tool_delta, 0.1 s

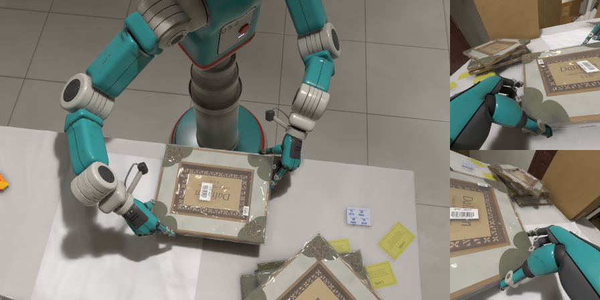R -125 803 198, 37 90 22, 55 -2 -84, 49, tips 8 -10 80, 10 70 82, 4 29 49, -7 26 44, -14 26 40. L 84 803 300, -64 75 -17, -24 1 97, 48, tips 9 8 81, 10 -70 82, 4 -29 50, -7 -26 44, -14 -25 40. Camera 849, 0 92 39, 100 0 0

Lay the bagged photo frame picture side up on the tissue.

R467483482500495501485t521514502i500497501m500500500r501500500l500499501 L537505530499501502485t501493502i509509503m500500500r500500500l500500500
